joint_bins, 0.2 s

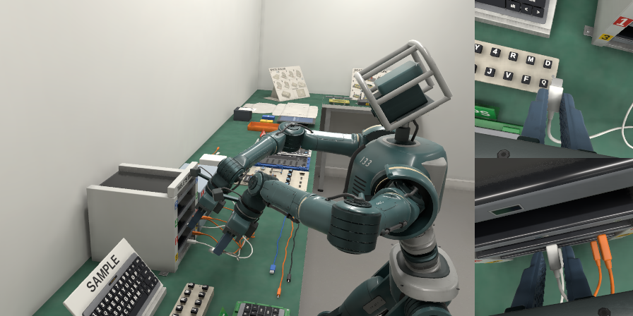R joints 97 -7 -104 60 -106 69 -107, 600 95 931, 52 1 -85, 1 -100 0, 20. L joints 122 67 -121 124 -106 66 -120, 472 283 968, 50 0 -87, 1 -100 0, 15. Torso joints 342. Base. Camera 238 1263 1544, 19 -93 -31, -98 -21 4

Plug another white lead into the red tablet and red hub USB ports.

129 129 128 131 128 129 129 61 127 126 129 128 128 128 130 0 128 128 128 128
